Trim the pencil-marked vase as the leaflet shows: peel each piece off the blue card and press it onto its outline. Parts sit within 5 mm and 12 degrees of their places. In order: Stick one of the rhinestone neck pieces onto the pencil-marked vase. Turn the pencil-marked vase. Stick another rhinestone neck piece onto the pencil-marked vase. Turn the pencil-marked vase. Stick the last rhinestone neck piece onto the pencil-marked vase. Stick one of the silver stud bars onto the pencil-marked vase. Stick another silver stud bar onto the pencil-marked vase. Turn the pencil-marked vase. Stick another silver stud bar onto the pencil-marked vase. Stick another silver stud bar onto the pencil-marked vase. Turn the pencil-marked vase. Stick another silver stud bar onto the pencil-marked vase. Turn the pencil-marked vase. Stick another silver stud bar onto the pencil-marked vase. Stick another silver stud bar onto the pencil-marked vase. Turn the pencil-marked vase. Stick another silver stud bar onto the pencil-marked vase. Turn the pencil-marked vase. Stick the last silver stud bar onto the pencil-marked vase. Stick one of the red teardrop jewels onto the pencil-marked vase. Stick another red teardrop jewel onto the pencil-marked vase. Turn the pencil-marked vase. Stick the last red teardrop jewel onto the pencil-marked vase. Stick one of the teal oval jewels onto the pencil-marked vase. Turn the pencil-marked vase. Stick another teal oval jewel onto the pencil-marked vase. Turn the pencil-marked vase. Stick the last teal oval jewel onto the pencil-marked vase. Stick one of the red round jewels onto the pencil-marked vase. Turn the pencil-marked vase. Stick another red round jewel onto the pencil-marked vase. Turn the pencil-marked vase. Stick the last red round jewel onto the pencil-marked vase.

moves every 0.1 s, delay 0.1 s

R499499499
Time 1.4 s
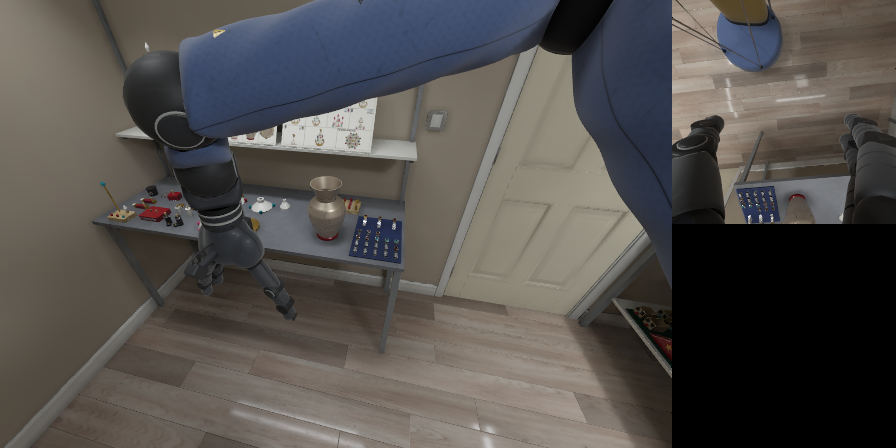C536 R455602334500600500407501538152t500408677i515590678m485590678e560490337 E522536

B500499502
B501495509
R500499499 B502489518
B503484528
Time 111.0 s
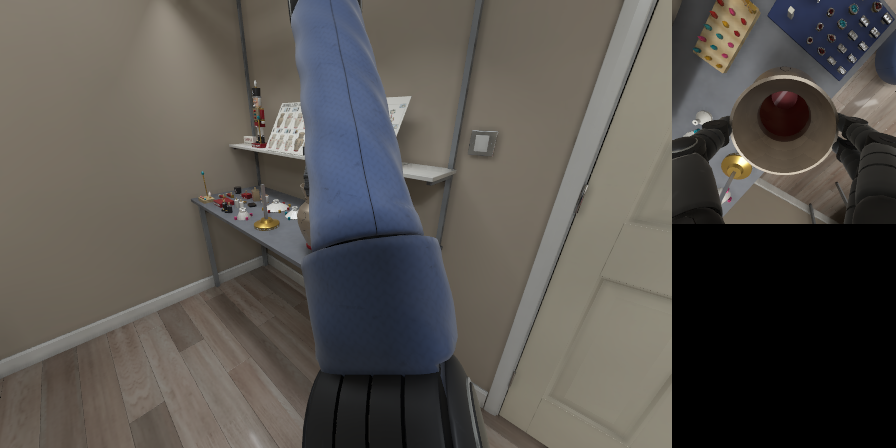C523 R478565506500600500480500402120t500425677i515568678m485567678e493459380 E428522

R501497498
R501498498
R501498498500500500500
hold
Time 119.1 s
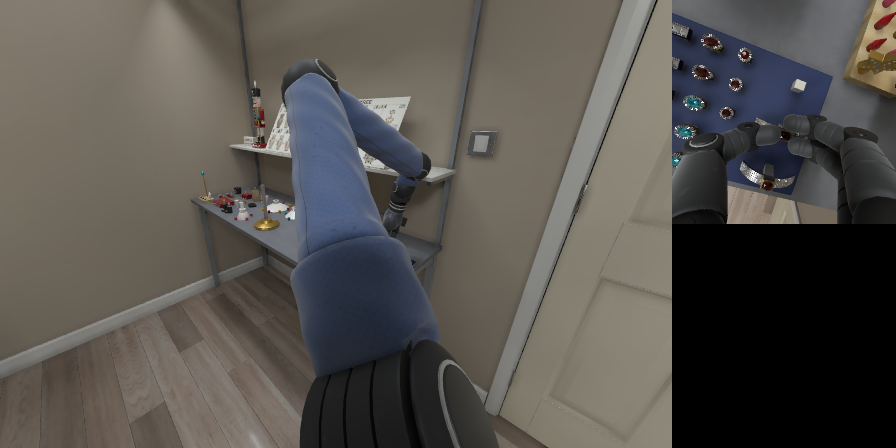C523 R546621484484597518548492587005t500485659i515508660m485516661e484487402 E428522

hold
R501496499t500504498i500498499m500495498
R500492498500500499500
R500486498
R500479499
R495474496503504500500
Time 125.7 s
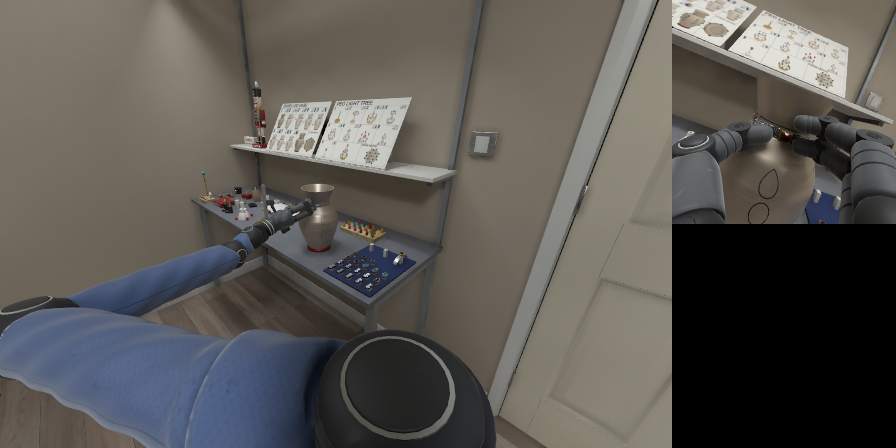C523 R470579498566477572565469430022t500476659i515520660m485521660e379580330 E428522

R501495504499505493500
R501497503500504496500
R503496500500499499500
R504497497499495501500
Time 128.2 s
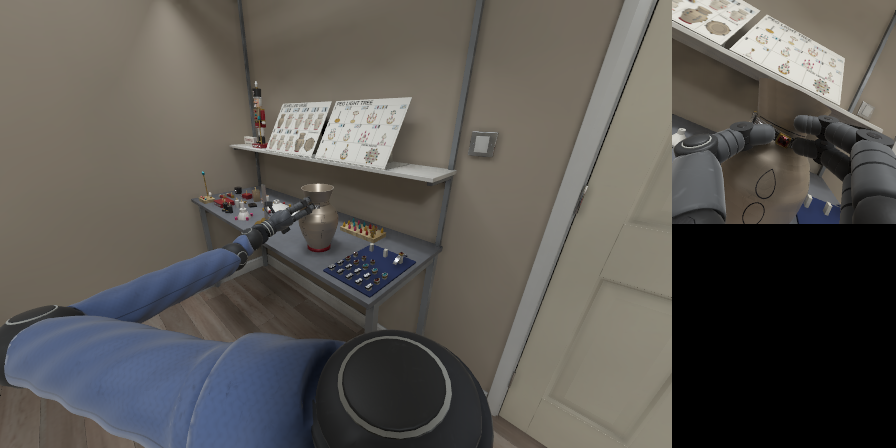C523 R469578498566473570560463429021t500478659i515520660m485521660e380585331 E428522

hold
R502498499
R503498499501501500500
R503497500
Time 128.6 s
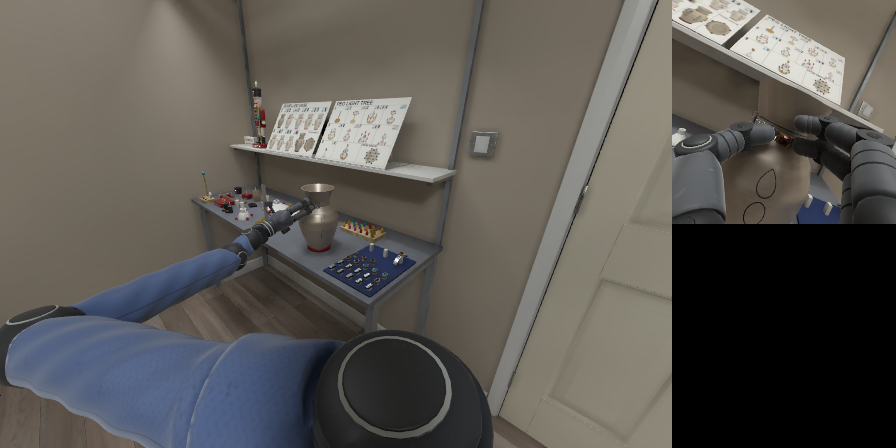C523 R469578498566473570560463429021t500478659i515520660m485521660e380585331 E428522

R502496502
R501496503500502499500
R500497502501503499500
R502497499500499500500
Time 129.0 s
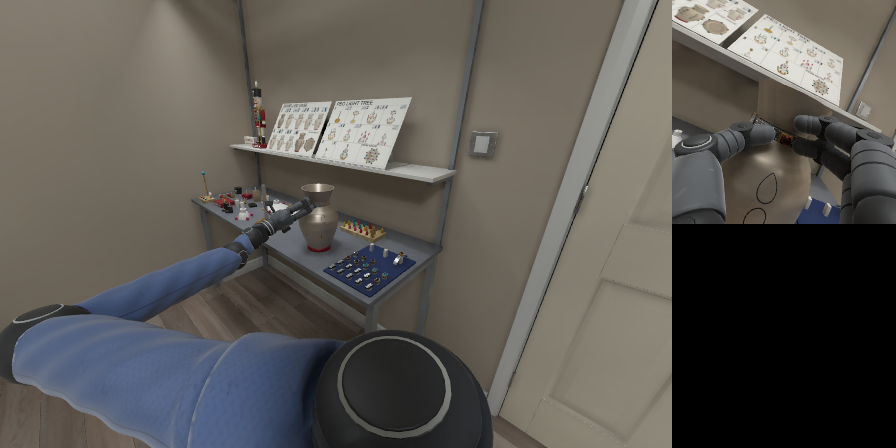C523 R470578499568472568558463427020t500478658i515520660m485521660e381585332 E428522

R504497497499495501500
R502497498500498500500
R500498501501504499500
R500499501500501500500
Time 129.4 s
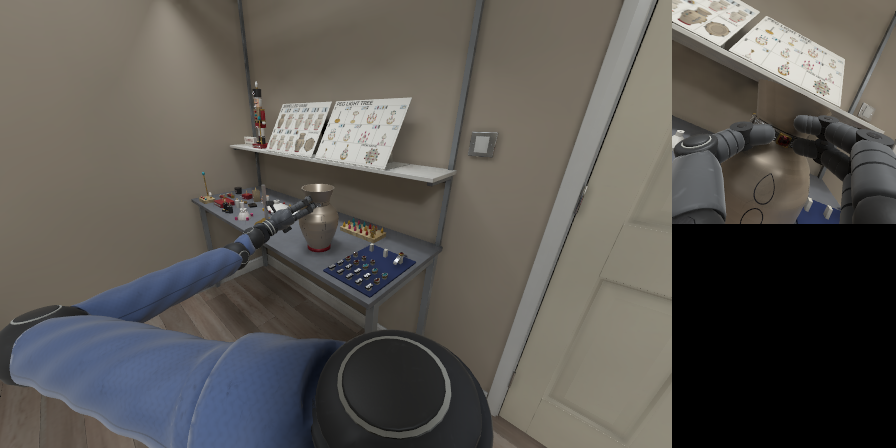C522 R470577499566472569559463428021t500478658i515520660m485521660e380585332 E428522

R503498498499496501500
R502497496499497501500
R501497498501501500500m500499500
R499499499501502500500
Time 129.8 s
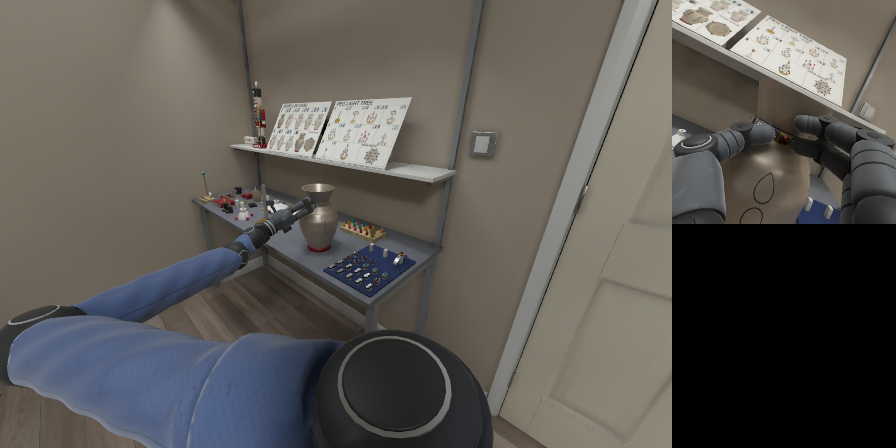C523 R470577498565473571560463430021t500478658i515520660m485521660e380585331 E428522

R499500498
R499500497t500499501
R499501497e501501502
R499501497
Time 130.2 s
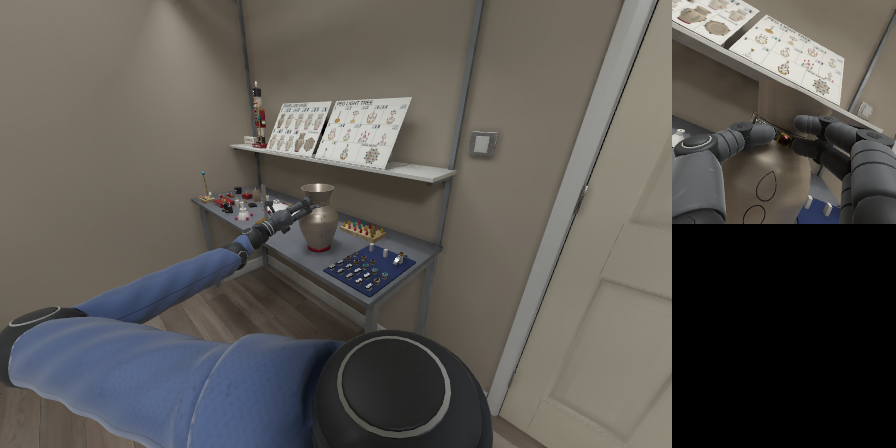C523 R470578498566472569559463429020t500477659i515520660m485521660e380586331 E428522

hold
Rt500500499
hold
hold
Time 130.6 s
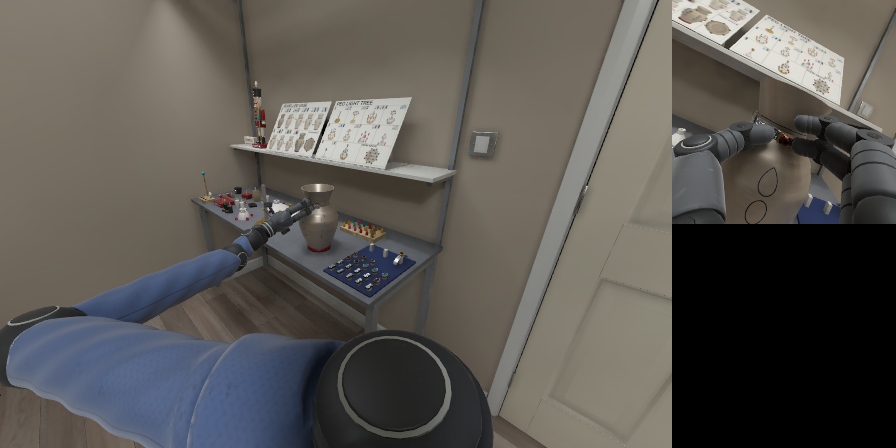C523 R469579498566472569559463428021t500477659i515520660m485521660e380585331 E428522

hold
R502497499
R503496499
R503495500
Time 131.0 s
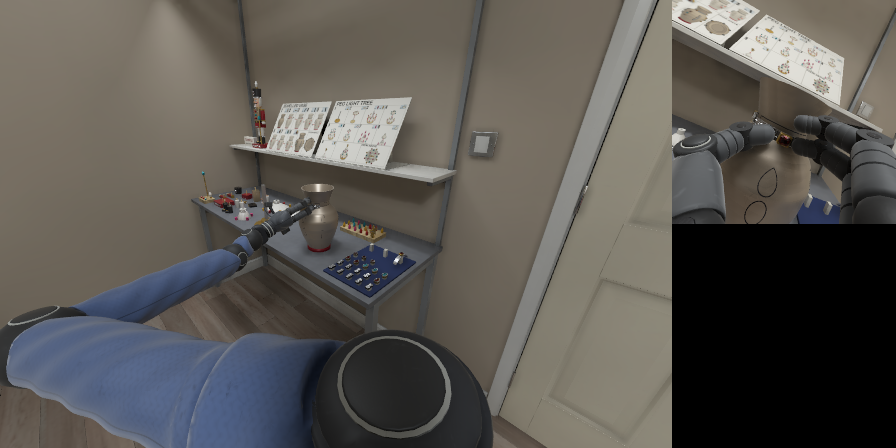C523 R469578498566472569559463428021t500477658i515520660m485521660e380585331 E428522

R502495502500501499500
R501496503501502499500
R500498503501503499500
R502498500500499501500t500500501
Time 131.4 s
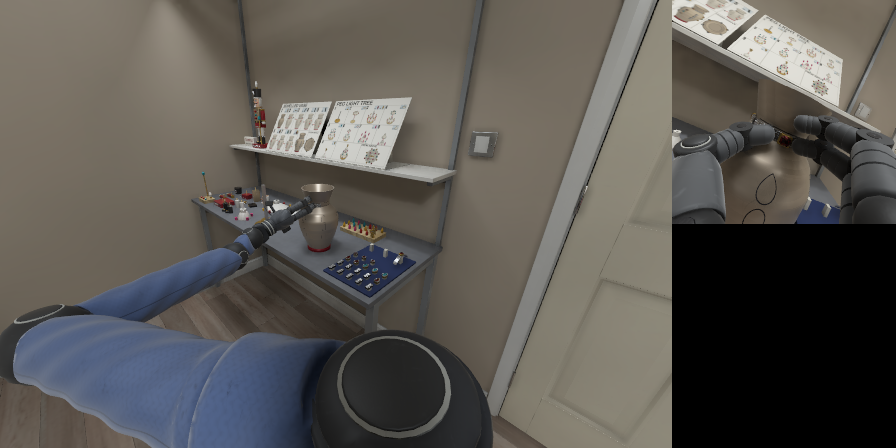C523 R470578499568471568557463427020t500478658i515520660m485521660e381586332 E428522

R503497497499495502500
R502496498500498500500m500500501
R499497501501503499500
R501499501500501500500
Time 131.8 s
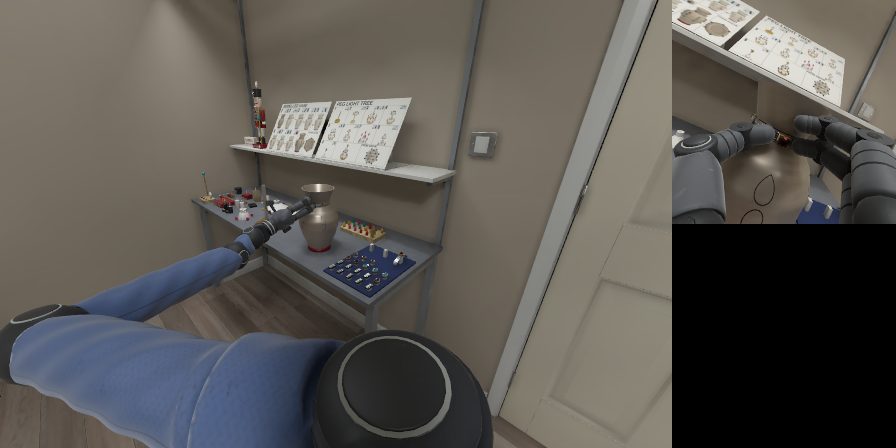C522 R470577499566472570560463429020t500477658i515520660m485521660e380585332 E428522

R503498498499496501500
R502497497500497500500m500500499
R500498498501501500500
R499500499
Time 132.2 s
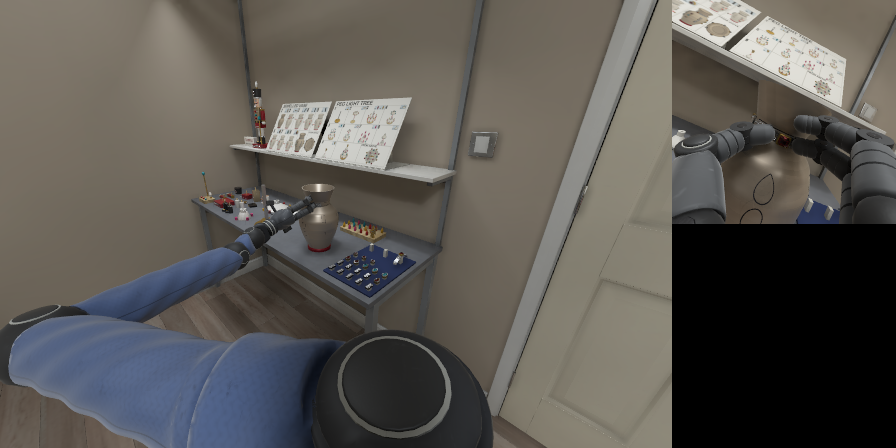C523 R470577499565472571561463430020t500478659i515520660m485521660e380585331 E428522

R499500498500501500500
R499500496
R499500496
R499500497
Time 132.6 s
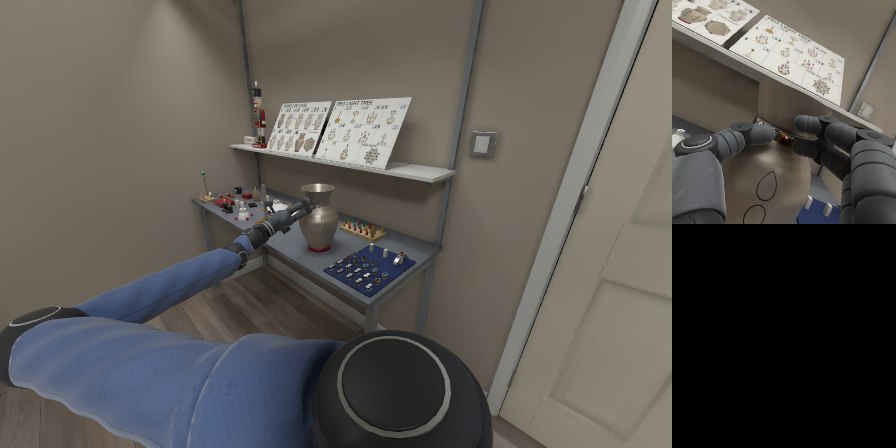C523 R469578498566472570559463429020t500478659i515520660m485521660e380586331 E428522

hold
hold
hold
R503497499
R504497499
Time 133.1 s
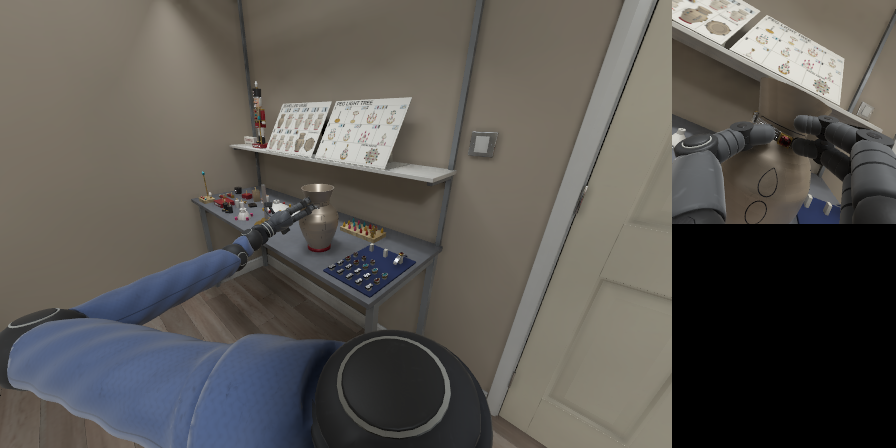C523 R469579498566472570559463429020t500478659i515520660m485521660e380586331 E428522

R504496500
R502496502501501500500e503501508
R501496504501502499500e504502510
R500497503501503499500
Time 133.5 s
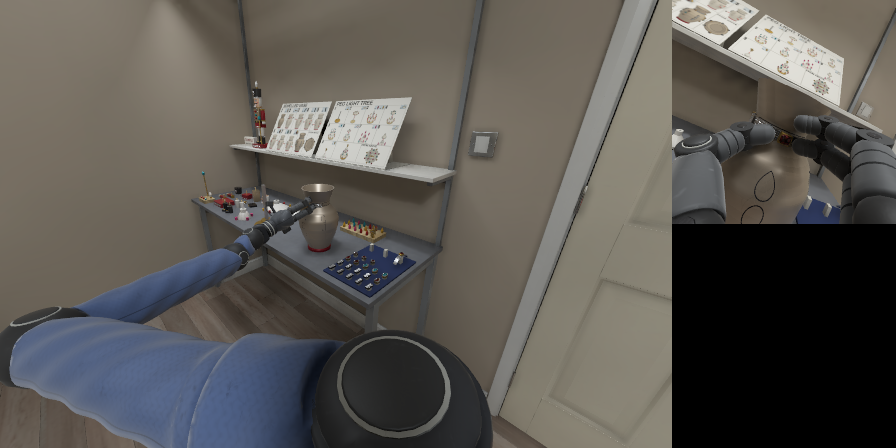C523 R470578498567472569559463428020t500478659i515520660m485521660e381586332 E428522

R502497500500499500500
R503497497499495502500
R502497498500499501500
R500498500501504499500t500499500m500500501
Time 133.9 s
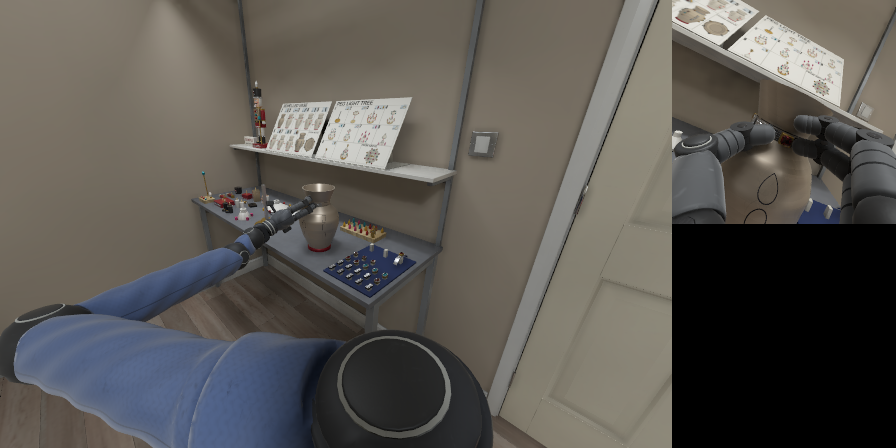C523 R470578499566472570560463429020t500478659i515520660m485521659e381585332 E428522

R501499501500501499500
R502498498499496501500
R502497497499497501500t500499501
R500498498500501500500
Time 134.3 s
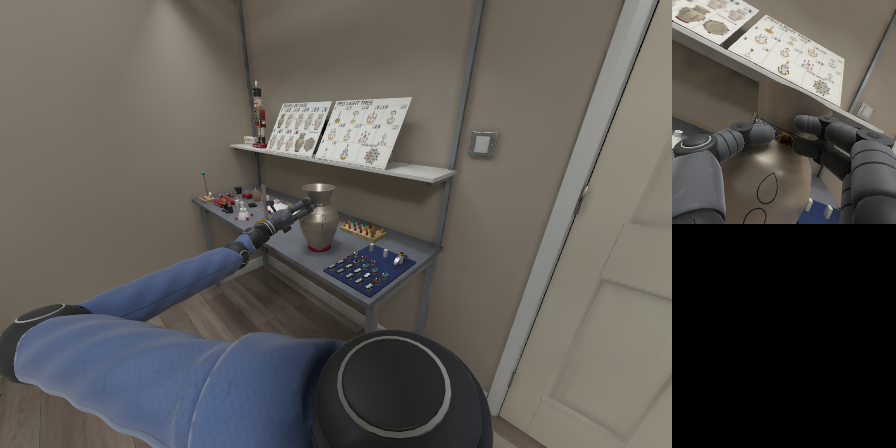C523 R470578499566472570560463429021t500477658i515520660m485521660e381585332 E428522

R499499499501502499500
R499500498t500500501
R499500497
R499501496
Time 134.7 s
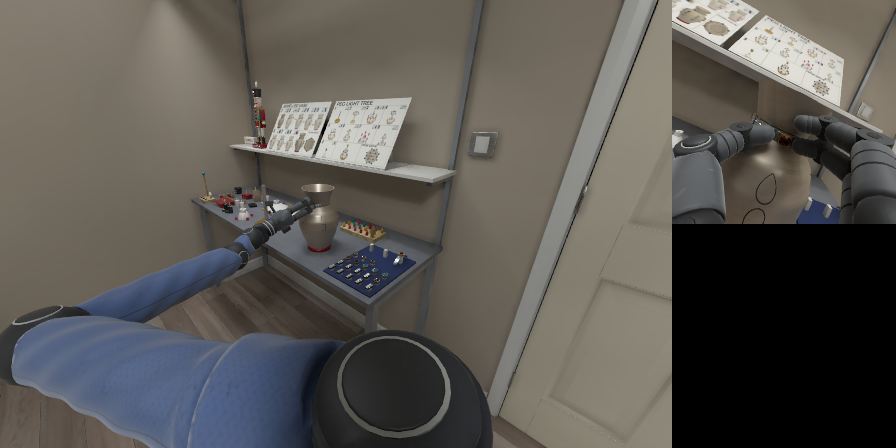C523 R470578499566472569559463428021t500477659i515520660m485521660e381586332 E428522

hold
Rt500500499
hold
hold
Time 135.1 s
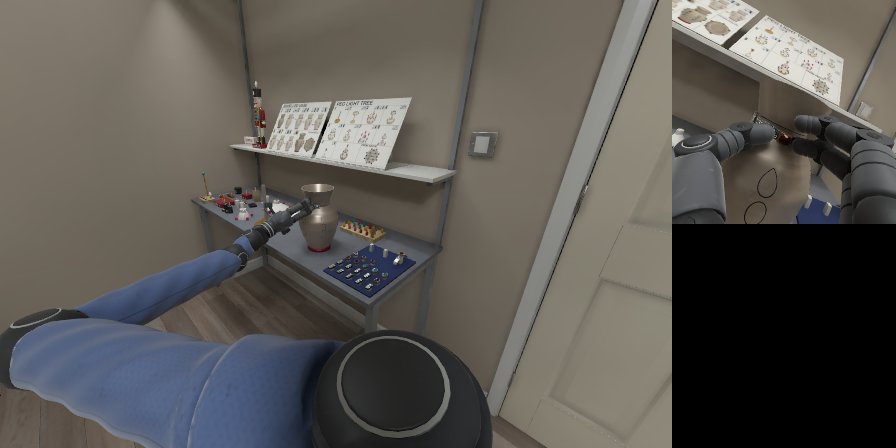C523 R469579498566472569559463428021t500477659i515520660m485521660e381587331 E428522

R502497499500500501500
hold
R503496500
R502496502
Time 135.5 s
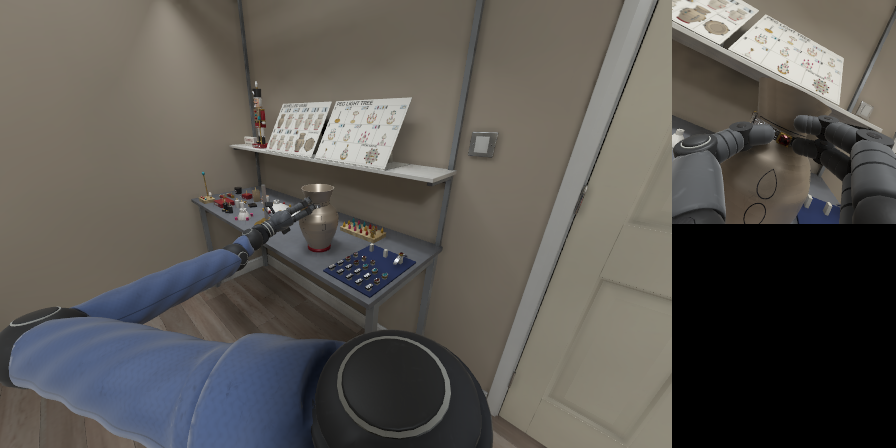C523 R470578498567472569559463428021t500477658i515520660m485521660e380586331 E428522

R501496503501501500500
R500497502501502499500
R502497499500499500500
R503497497498495501500t500500501e498493498
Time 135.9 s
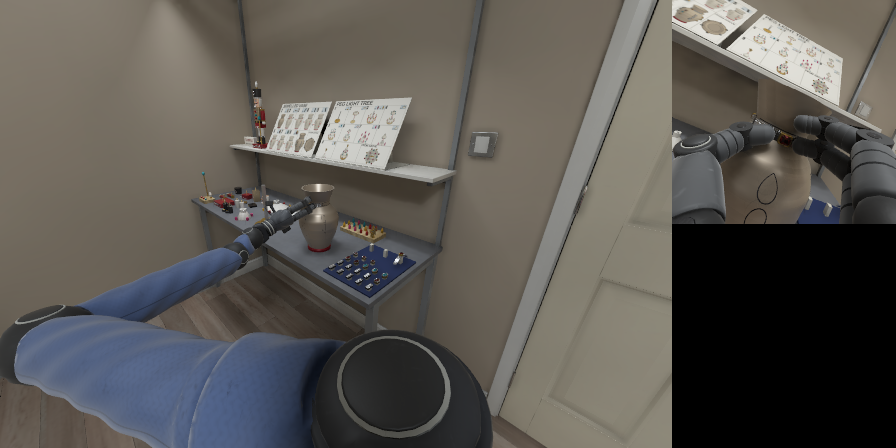C523 R470578499568471568558464427021t500477658i515520660m485521660e381586333 E428522

R502497498499499501500
R500497501501504499500
R500499501501501500500
R503499498499496501500
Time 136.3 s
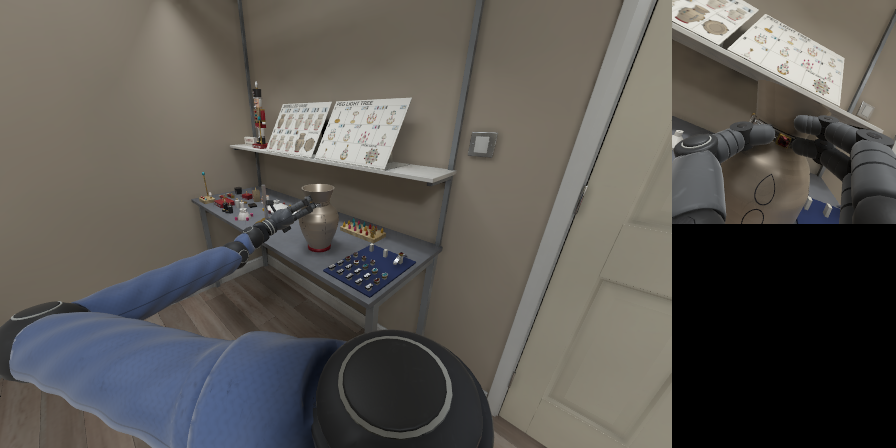C522 R470577499567472569558463428020t500478658i515520660m485521660e381584333 E428522

R502497497499497501500
R501497498501501500500
R499499499
R499500498
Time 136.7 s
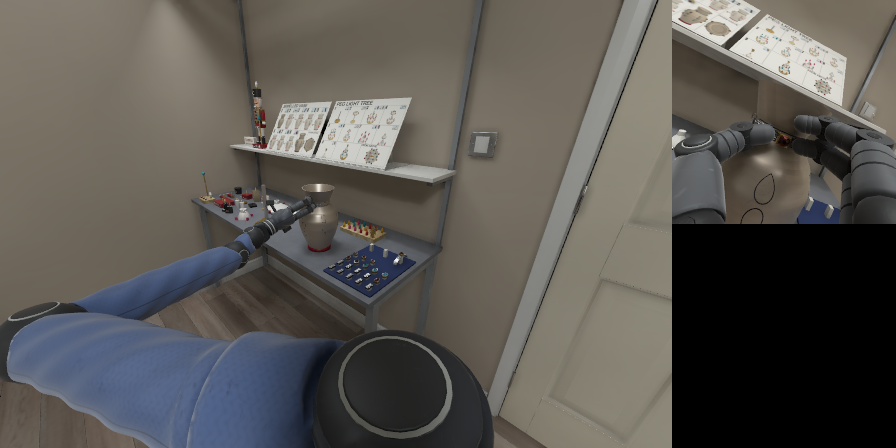C522 R470577499566473570560463429020t500478659i515520660m485521660e380584332 E428522

R499500497
R499501496
R499501497
hold
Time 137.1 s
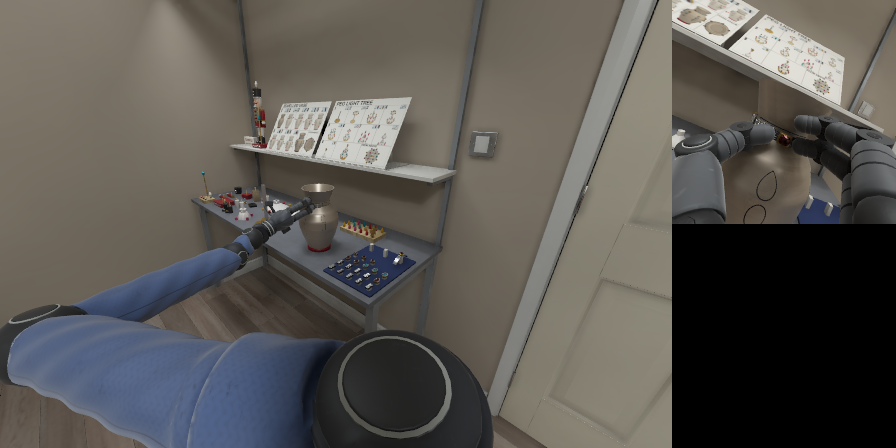C523 R470578498566473570560464429021t500478659i515520660m485521660e380585331 E428522

hold
hold
hold
R502497499500501499500
R503496499
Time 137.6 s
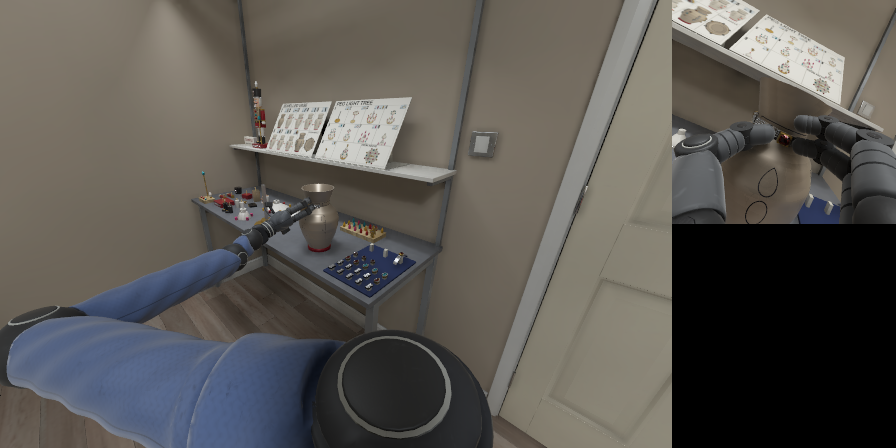C523 R469579498566473570560464429021t500478659i515520660m485521660e380585331 E428522

R503496500
R502495501
R501496502501502499500
R500497502
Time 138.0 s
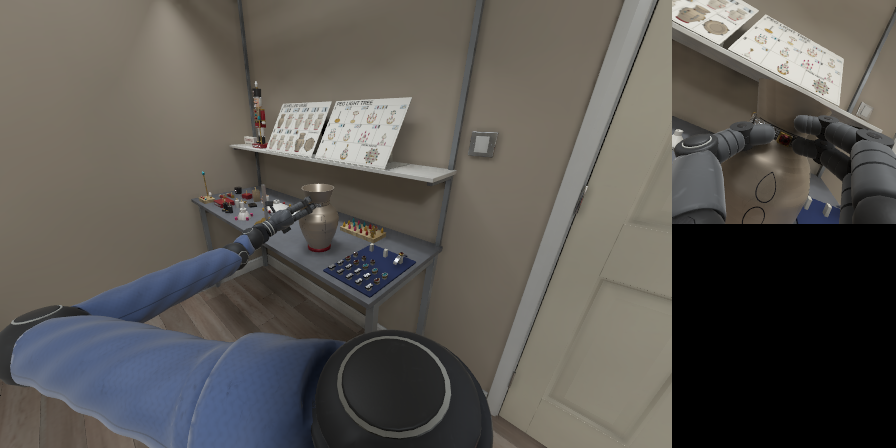C523 R470578498567472569559463428021t500478659i515520660m485521660e381585332 E428522

R502498500500499500500
R504497497498495501500t500499500
R502497498499499500500e500496502
R499497501501504499500e503504507
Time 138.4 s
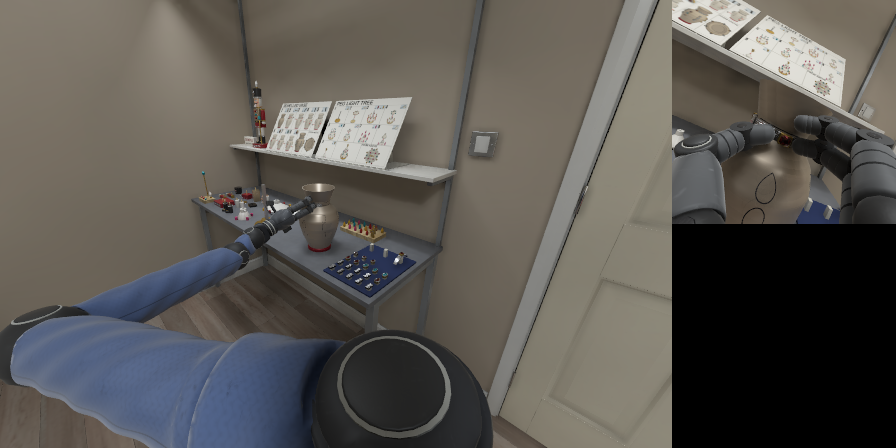C523 R471577498565473571560462430021t500477659i515520660m485521660e381585332 E428522

R500499501501501500500
R503499498499496501500
R502497497500497501500
R501497498501501500500
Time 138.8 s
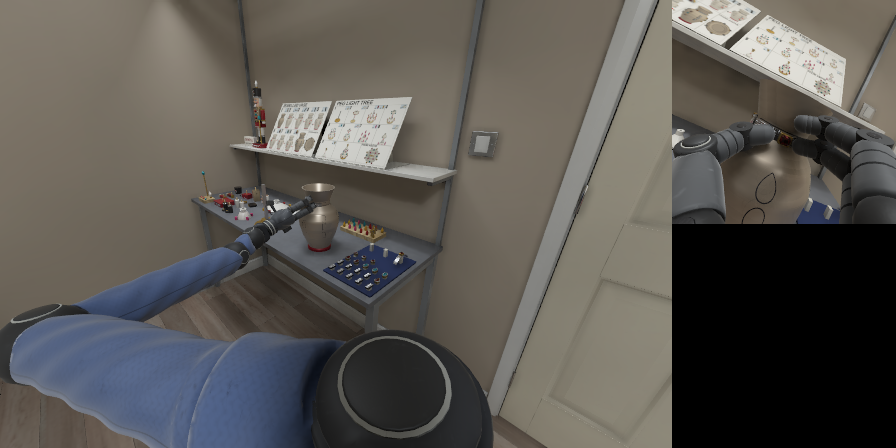C523 R471577498565473571560462430021t500477658i515520660m485521660e381585332 E428522

R499500500
R499500498t500500501
R498500497
R499500496
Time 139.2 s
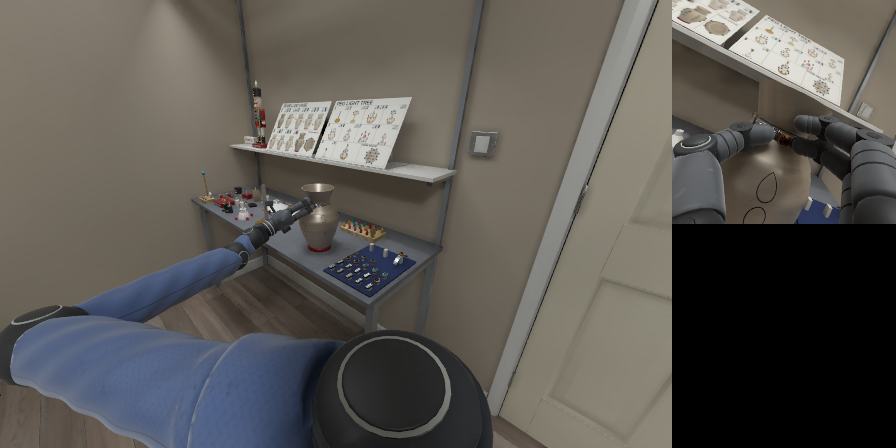C523 R470578498566472569559463428021t500477659i515520660m485521660e381585331 E428522

R499500497
hold
hold
hold
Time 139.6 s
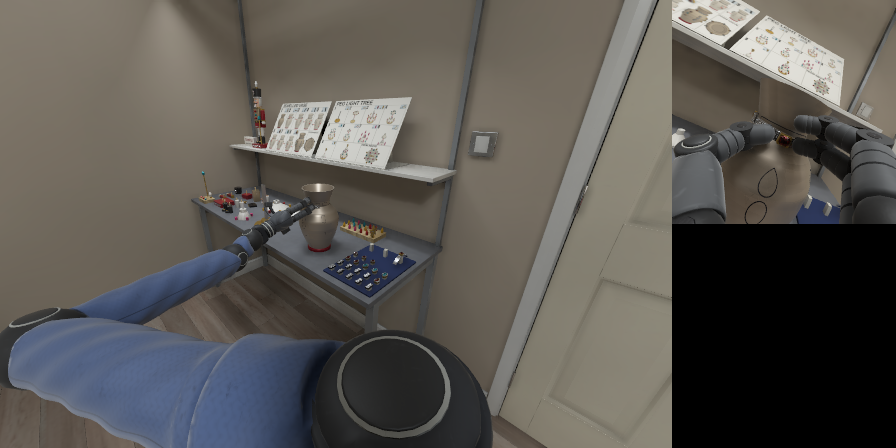C523 R469578498566472569559463428021t500477659i515520660m485521660e380586331 E428522

hold
R502498499
R504497499
R504496500500500501500
R503496502
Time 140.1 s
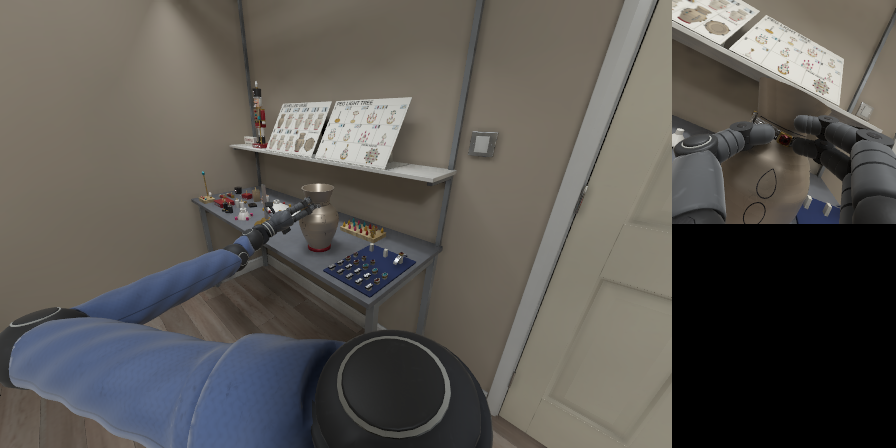C523 R470578498566472569559463428021t500477659i515520660m485521660e381586331 E428522

R501496503501502500500
R500497502
R502497500500499500500e501497504
R504497497499495501500e498493498
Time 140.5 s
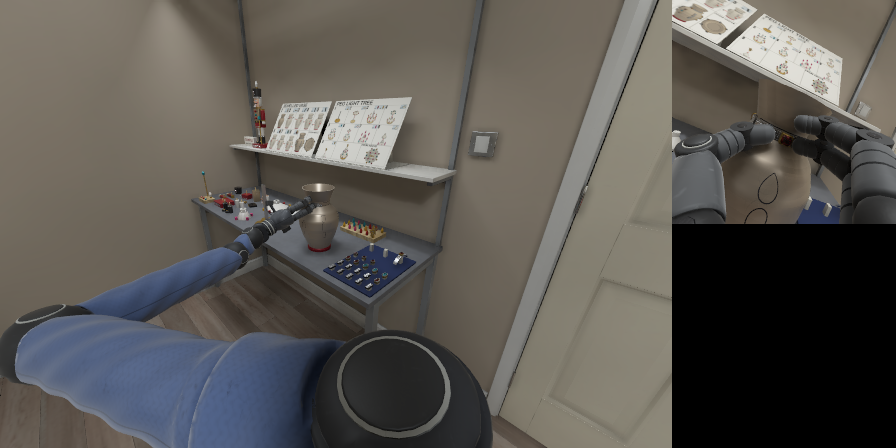C523 R470578499568472568558463427020t500478659i515520660m485521660e381586333 E428522

R502497498500499500500e501501502
R499499501501504499500
R500499501500501500500
R503498498499496501500t500499500
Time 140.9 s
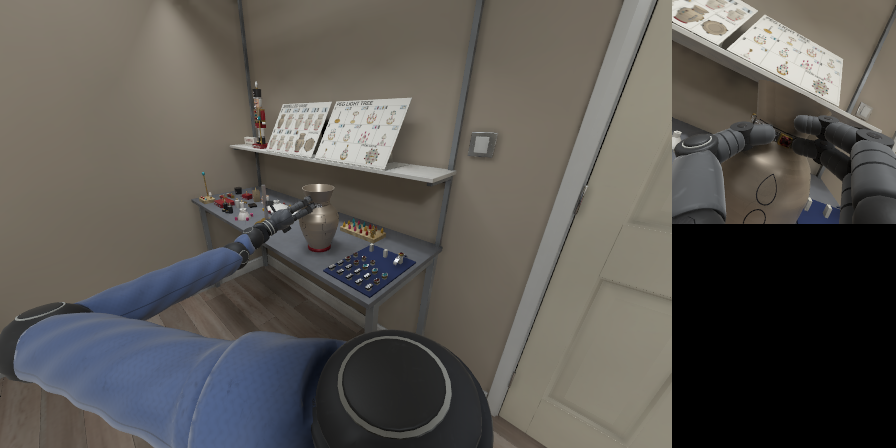C523 R470578499567472568558463427020t500478659i515520660m485521660e381585333 E428522

R502497496499497501500
R501498498500501500500
R499499499501502499500
R499500498
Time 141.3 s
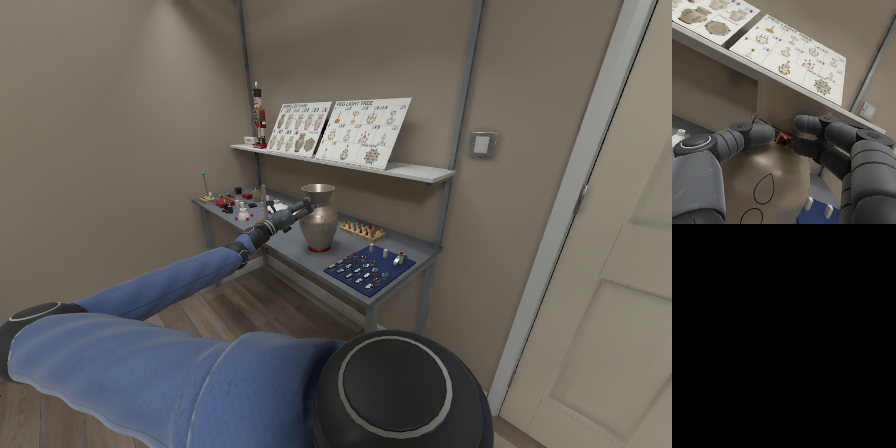C523 R470578499566473570560463429021t500477658i515520660m485521660e380584332 E428522

R499500497
R499501496
R499500497
hold
